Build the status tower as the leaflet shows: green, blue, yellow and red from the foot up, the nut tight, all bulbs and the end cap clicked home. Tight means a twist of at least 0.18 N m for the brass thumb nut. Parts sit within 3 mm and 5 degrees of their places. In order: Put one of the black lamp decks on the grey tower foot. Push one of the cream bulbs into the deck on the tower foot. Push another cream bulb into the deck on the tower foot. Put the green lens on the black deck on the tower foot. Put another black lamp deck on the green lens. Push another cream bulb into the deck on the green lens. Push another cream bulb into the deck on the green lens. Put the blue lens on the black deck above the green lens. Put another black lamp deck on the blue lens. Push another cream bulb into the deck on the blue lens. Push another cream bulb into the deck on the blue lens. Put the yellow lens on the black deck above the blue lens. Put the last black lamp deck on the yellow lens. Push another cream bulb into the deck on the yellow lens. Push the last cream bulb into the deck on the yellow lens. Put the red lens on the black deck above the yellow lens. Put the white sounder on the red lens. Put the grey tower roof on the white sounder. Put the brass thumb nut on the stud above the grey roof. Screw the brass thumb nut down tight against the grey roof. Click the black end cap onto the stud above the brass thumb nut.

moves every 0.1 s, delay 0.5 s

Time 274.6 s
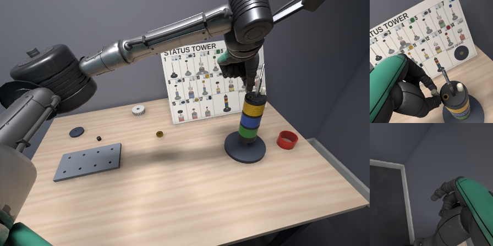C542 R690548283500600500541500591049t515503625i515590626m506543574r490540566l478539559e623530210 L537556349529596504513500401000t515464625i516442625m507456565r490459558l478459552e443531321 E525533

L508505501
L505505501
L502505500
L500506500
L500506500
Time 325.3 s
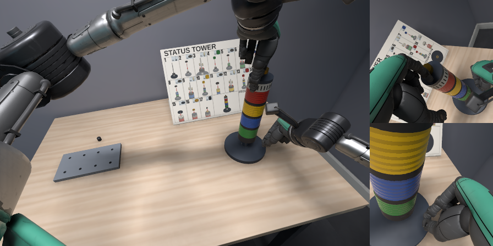C542 R560607344467593518549500587000t514537624i518548625m506544569r490541561l479540555e606563239 L538546339500600500451500413035t515488625i515420626m507457574r490460566l478461560e444523320 E525533

Ri500502500 L517502502i500489501
Ri500502500 L516502495i500490500
Ri500502500 L513500488i502496500
Ri500502500 L507499483i502502500
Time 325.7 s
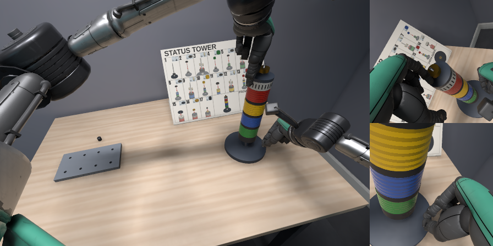C542 R560607344467593518549500587000t514537624i518548625m506544569r490541561l479540555e606563240 L538546345500600500451500413032t515488625i515425624m507457574r490460566l478461560e444524320 E525533

Ri500502500 L501499484i501503500
Ri500502500 L498499490i500505500
Ri500502500 Li500505500
Ri500502500 Li499505500
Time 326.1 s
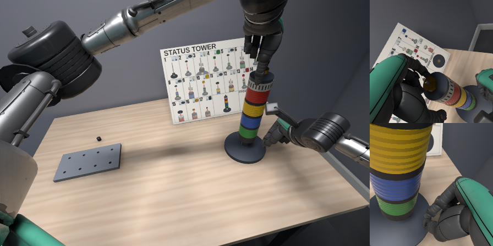C542 R560607344467593518549500587000t514537624i518548625m506544569r490541561l479540555e606563239 L544547345500600499451500413039t515488625i514411625m507457574r490460566l478461560e449523320 E525533

Ri500502500 L500500500i499505500
Ri500502500
Ri500502500 L497500497i499502500
Ri500502500 L492500494
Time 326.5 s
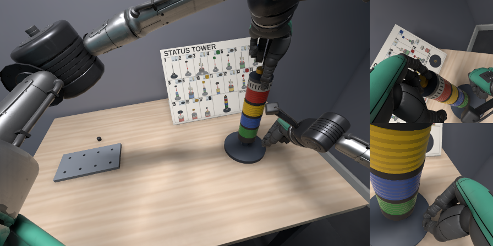C542 R560607344467593518549500587000t514537624i518548625m506544569r490541561l479540555e606563239 L545546340500600500451500413038t515488625i516413625m507457574r490460566l478461560e450523320 E525533

Ri500502500 L488500493
Ri500502500 L485500496
L485500502e486498499
L487499508i500499500
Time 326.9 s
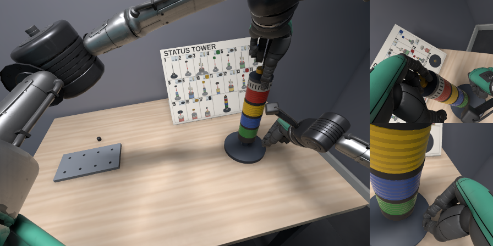C542 R560607344467593518549500587000t514537624i519548625m506544569r490541561l479540555e606563239 L545546340500600500451500413035t515488625i515419625m507457574r490460566l478461560e450523320 E525533

L492499512i501498500
L498500515
L504500515
L509501514i500493500
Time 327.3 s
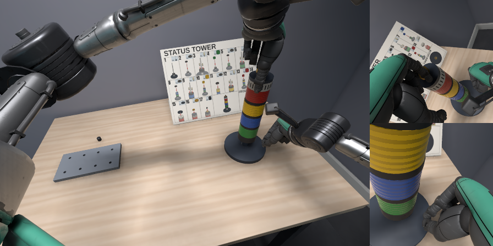C542 R560607344467593518549500587000t514537624i519548625m506544569r490541561l479540555e606563239 L540547338500600500451500413035t515488625i514419625m507457574r490460566l478461560e446524320 E525533

L514502511i499491500
L516503506i499490501
L517503499i500489501
L515502492i501491500
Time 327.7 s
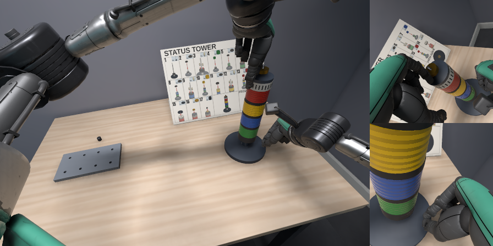C542 R560607344467593518549500587000t514537624i519548625m506544569r490541561l479540555e606563240 L537546343500600500451500413033t515488625i516424625m507457574r490460566l478461560e443523320 E525533

L510500486i501494500
L504499483i501502500
L497498483i500503500
L491499486i500506500
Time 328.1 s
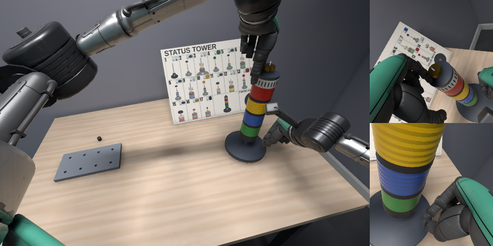C542 R560607344467593518549500587000t514537624i519548625m506544569r490541561l479540555e606563239 L542546346500600500452500413035t515488625i514419626m507457574r490460566l478461560e447523320 E525533

L487500491i500505500
L485501497i500505500
L485500503i499505500
L486500509i498504500e487499499
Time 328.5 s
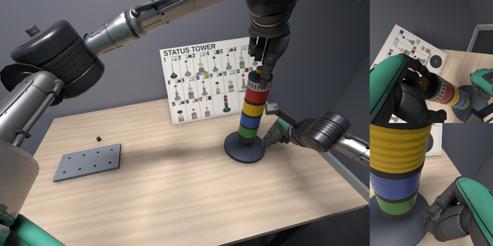C542 R560607344467593518549500587000t514537624i519548625m506544569r490541561l479540555e606563239 L545547341500600500451500413040t515488625i515410625m507457574r490460566l478461560e450523320 E525533

L491500512i499501500
L497500515
L504500515
L509501515i500495500
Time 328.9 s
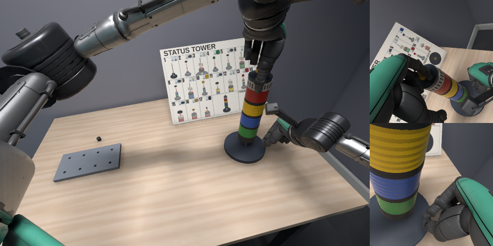C542 R560607344467593518549500587000t514537624i519548625m506544569r490541561l479540555e606563239 L540547338500600500451500413037t515488625i516416625m507457574r490460566l478461560e446524320 E525533

L513501511i500491500
L516502505i500490500
L517502498i500489500
L515502492i501491500
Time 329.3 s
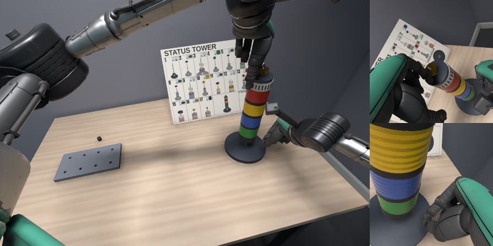C542 R560607344467593518549500587000t514537624i519548625m506544569r490541561l479540555e606563239 L537546342500600500451500413033t515488625i515424625m507457574r490460566l478461560e443524320 E525533

L511500487
L505499483
Rm500500499 L497499482i501505501
Ri500502500 L491500485i500506501
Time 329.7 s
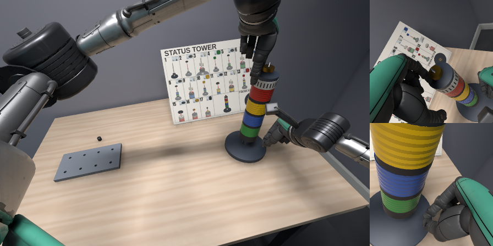C542 R560607344467593518549500587000t514537624i519548625m506544569r490541561l479540555e606563239 L542546346500600500452500412035t515488625i514420625m507457574r490460566l478461560e447524320 E525533

Ri500502500 L487500491i499507500
Ri500502500 L485500497i499505500
L486500503i499504500e486498499
L488500507i500501500
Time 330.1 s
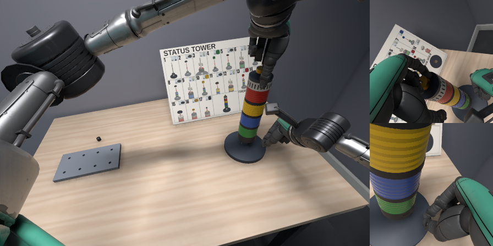C542 R560607344467593518549500587000t514538623i519548625m506544569r490541561l479540555e606563239 L545547341500600500451500413039t515488625i516410625m507457574r490460566l478461560e450523320 E525533

L492499512
L497500514i500499500
L503500516
Rt501502499 L509501515i499494500
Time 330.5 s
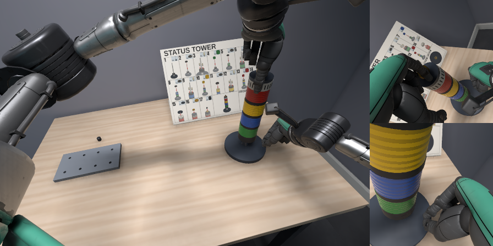C542 R560607344467593518549500587000t514537623i519548625m506544568r490541561l479540555e606563239 L540547338500600500451500413036t515488625i515418625m507457574r490460566l478461560e446524320 E525533

L514501511i499491500
L517502505i500490500
L517502498i501490500
L515501491i501492500
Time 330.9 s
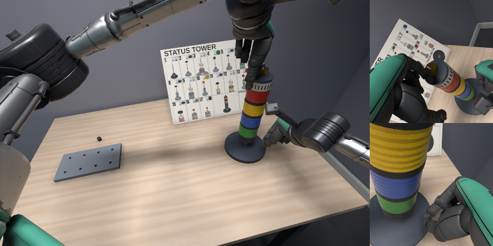C542 R560607344467593518549500587000t514537623i519548625m506544568r490541561l479540555e606563240 L537547342500600500451500413033t515488625i515424625m507457574r490460566l478461560e443524320 E525533

L511500496i502497500
L506499513i502504500
L502498521i501505500
L500499515i500505500
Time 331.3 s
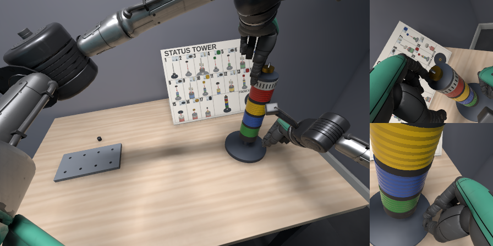C542 R560607344467593518549500587000t514537623i519548625m506544568r490541561l479540555e606563239 L542547346500600500452500412036t515488625i514418625m507457574r490460566l478461560e447524320 E525533

hold
L500500500501500500500
Li500501500
hold
